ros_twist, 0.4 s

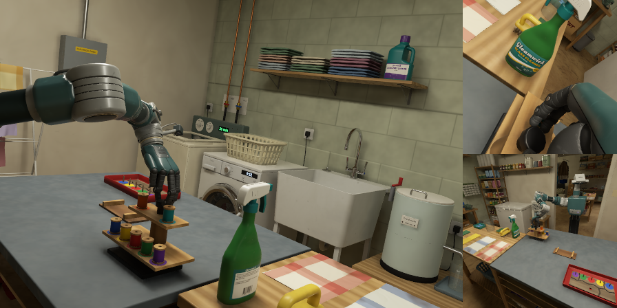R 560 -296 166, 0 0 -100, -5 -100 0, 28, tips 16 25 124, 24 68 126, 6 69 126, -10 42 56, -22 42 51. Base. Camera -59 -1075 454, 73 67 -15, 68 -72 15

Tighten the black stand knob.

twist: {linear: {x: -0.002, y: 0.003, z: 0.001}, angular: {x: 0.01, y: 0.00, z: 2.02}}
gripper: {position: 0.037}
thumb: {thumb_x: -0.002, thumb_y: -0.011, thumb_z: 0.000}
index: {index_x: -0.002, index_y: 0.014, index_z: 0.000}
middle: {middle_x: 0.000, middle_y: 0.012, middle_z: 0.001}
ring: {ring_x: 0.001, ring_y: -0.003, ring_z: 0.011}
little: {little_x: -0.001, little_y: -0.002, little_z: 0.010}
cmd_vel: {linear: {x: 0.000, y: 0.000}, angular: {z: 0.000}}
